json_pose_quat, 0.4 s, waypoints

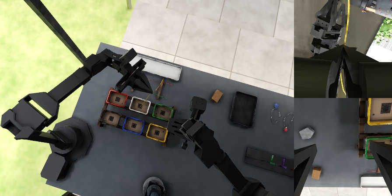R 289 -9 1021, 3 -6 -100, -7 100 -6, 66. L 373 169 1090, -28 -96 -7, 92 -25 -29, 0. Camera 230 131 1697, 18 6 -98, 37 -93 1
{"right": {"position": [0.289, -0.009, 1.021], "rotation": [0.015, -0.036, 0.999, -0.030], "gripper": 0.066}, "left": {"position": [0.373, 0.169, 1.090], "rotation": [0.323, 0.515, 0.520, -0.600], "gripper": 0.000}}

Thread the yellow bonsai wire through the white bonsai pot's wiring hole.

{"left": {"position": [0.373, 0.152, 1.084], "rotation": [0.296, 0.534, 0.485, -0.626]}}
